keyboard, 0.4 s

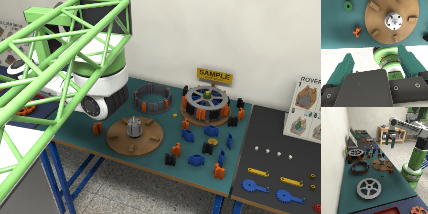R -217 664 1074, 0 100 0, 97 0 -23, 94. Base. Camera 984, 0 60 80, 100 0 0

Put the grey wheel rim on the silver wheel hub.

B 70 -61 -3.4
